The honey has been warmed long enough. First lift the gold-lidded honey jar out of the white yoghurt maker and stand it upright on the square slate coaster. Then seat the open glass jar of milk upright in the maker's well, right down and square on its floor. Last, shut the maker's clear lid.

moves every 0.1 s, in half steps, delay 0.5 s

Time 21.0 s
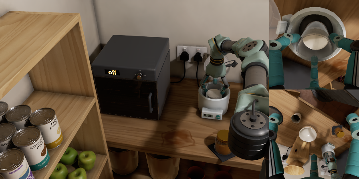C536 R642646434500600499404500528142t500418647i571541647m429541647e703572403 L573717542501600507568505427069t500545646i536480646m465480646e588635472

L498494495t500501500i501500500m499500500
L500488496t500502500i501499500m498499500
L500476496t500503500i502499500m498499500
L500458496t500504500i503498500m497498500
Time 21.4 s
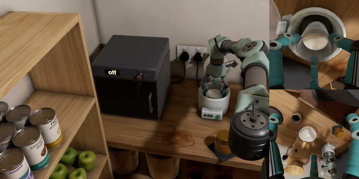C536 R642646434500600499404500528142t500418647i571541647m429541647e703572403 L573717542500600507568505427069t500545646i536480646m465480646e587636472

L498430495505498498500t500511500i512493500m487493500e505452496
L498406495510494499500t500518500i517489500m481489500e514430487
L498382495517488498500t500516500i518489500m481489500
L502368496523482496500t500511500
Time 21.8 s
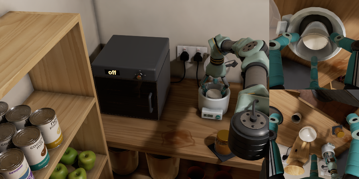C536 R642646434500600499404500528142t500418647i571541647m429541647e703572403 L573717542500600507568505427074t500548646i539478646m463479646e587635472

L512372516528478495500m494496500
L521388537530476496500
L534424564530476496500
L542458582530476496500
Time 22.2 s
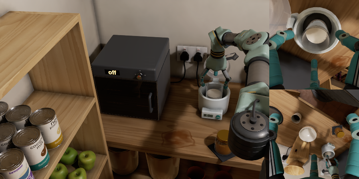C536 R642646434500600499404500528142t500418647i571541647m429541647e703572403 L572705542501599510569507428105t500562646i552470647m449471647e589628471

L547486594528478495500
L548502597525480496500
L542516582523484496500
L533530561517488498500
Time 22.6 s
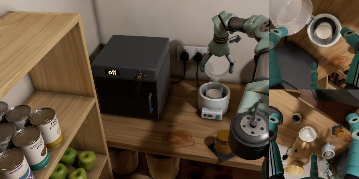C536 R642646434500600499404500528142t500418647i571541647m429541647e703572403 L575685546501596526578516439123t500569646i560465647m440465647e595614465

L521546532
L508554511507496499500
L502552496
L499542493503500499500
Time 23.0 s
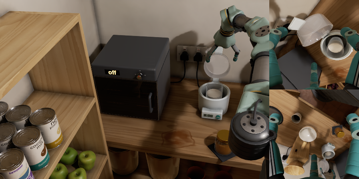C536 R642646434500600499404500528142t500418647i571541647m429541647e703572403 L583682563499591541585522453123t500570646i560465647m440465647e593620468

L499524493
L499510493
hold
hold
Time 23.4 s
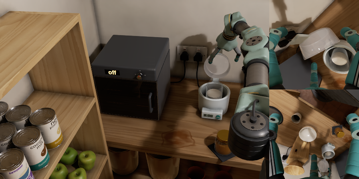C536 R642646434500600499404500528142t500418647i571541647m429541647e703572403 L586690570498589546588524458124t500570646i560465647m440465647e588630471

hold
hold
hold
L498496492
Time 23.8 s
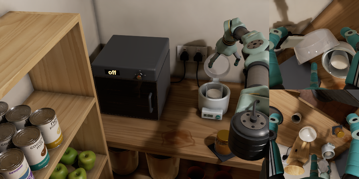C536 R642646434500600499404500528142t500418647i571541647m429541647e703572403 L586695569498589546587524458124t500570646i560465647m440465647e589634471

hold
hold
L499496493
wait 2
L495492484e503488499
L491486470497500501500e518476492
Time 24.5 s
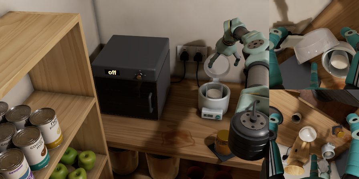C536 R642646434500600499404500528142t500418647i571541647m429541647e703572403 L586695569498589546587524458124t500570646i560465647m440465647e590633471

L486474447494498499500e539452478
L479462425492498498500e552434467
L476458403490498497500i499500500e559424459
L470462388488498498500e553422453
L467472380486498497500
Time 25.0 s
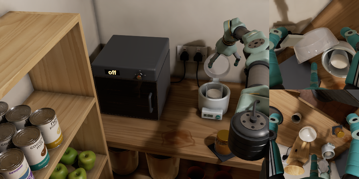C536 R642646434500600499404500528142t500418647i571541647m429541647e703572403 L586694569498588547588524458124t500570646i560465647m440465647e590633471

L466482379484498496500
L465498381484498496500i498500500
L466512383484498496500e513454473
L466528386483498498500e498450478
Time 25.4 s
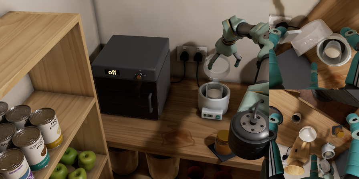C536 R642646434500600499404500528142t500418647i571541647m429541647e703572403 L583689556499590543588521458124t500570646i561465646m440465647e599621465

L467540389482500495500
L471556395482500495500
L472566405482500495500i499500501
L479568425484500496500
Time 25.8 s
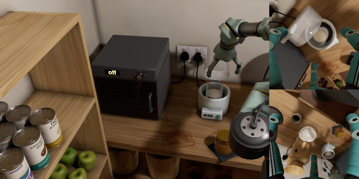C536 R642646434500600499404500528142t500418647i571541647m429541647e703572403 L577687536500594535589516457124t500570646i561465646m440465647e607609457

L483562443488500498500i499501501
L490552460489500499500i500501500
L490542472
L493530480494498499500
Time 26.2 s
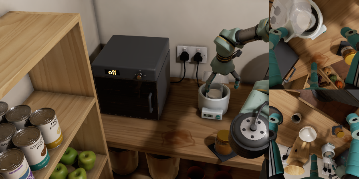C536 R642646434500600499404500528142t500418647i571541647m429541647e703572403 L572695518503596526589509456124t500570646i560465646m440465647e607602454

L496522486
L498516492
L498512495
L498508495
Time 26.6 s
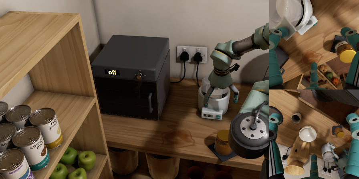C536 R642646434500600499404500528142t500418647i571541647m429541647e703572403 L570705509504598519589505455123t500570646i560465647m440465647e606605456

hold
hold
Li499500500
hold
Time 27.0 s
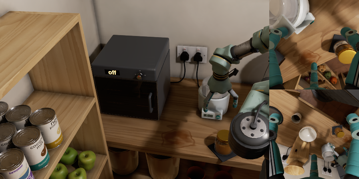C536 R642646434500600499404500528142t500418647i571541647m429541647e703572403 L569709507505598517590503456123t500570646i560466647m440465647e606608457

hold
L498490499
L494476499i498500501
L488450498e487468495
L480426496
L465404490i501500500
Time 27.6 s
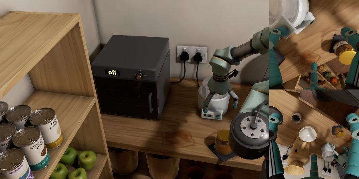C536 R642646434500600499404500528142t500418647i571541647m429541647e703572403 L569710507505598518590504456124t500570646i561465646m440465647e606609457

L450394482i501500500
L440402476
L441418475
L452442479
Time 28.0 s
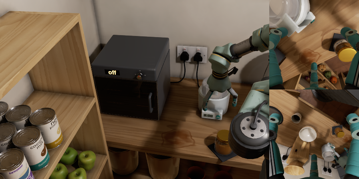C536 R642646434500600499404500528142t500418647i571541647m429541647e703572403 L568706507505598517590503456123t500570646i560465647m440465647e605607457

L467462485
L481478492
hold
L497494496
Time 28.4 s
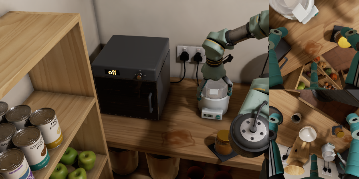C536 R642646434500600499404500528142t500418647i571541647m429541647e703572403 L560689504505598517590503456124t500570646i560465647m440465647e602596453

hold
hold
hold
hold
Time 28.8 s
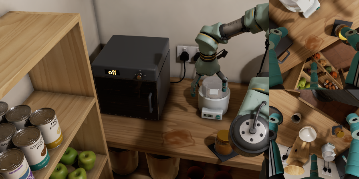C536 R642646434500600499404500528142t500418647i571541647m429541647e703572403 L554683502505598517590503456124t500570646i560465647m440465647e598590452

hold
L499500502
hold
hold
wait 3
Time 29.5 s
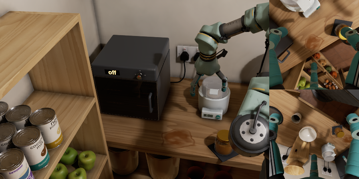C536 R642646434500600499404500528142t500418647i571541647m429541647e703572403 L554683502505598517590503456124t500570646i560465647m440465647e598590452

hold
hold
hold
hold
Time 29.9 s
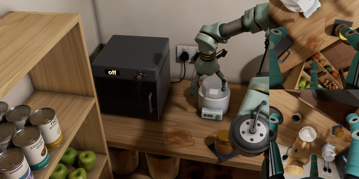C536 R642646434500600499404500528142t500418647i571541647m429541647e703572403 L554683503505598517590503456124t500570646i560465647m440465647e598590452

hold
hold
hold
hold
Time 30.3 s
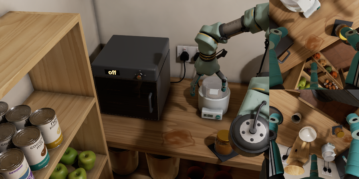C536 R642646434500600499404500528142t500418647i571541647m429541647e703572403 L554683503505598517590503456124t500570646i560465647m440465647e598590452

hold
hold
hold
hold
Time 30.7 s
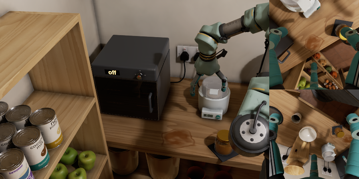C536 R642646434500600499404500528142t500418647i571541647m429541647e703572403 L554683503505598517590503456124t500570646i560465647m440465647e598590452

done
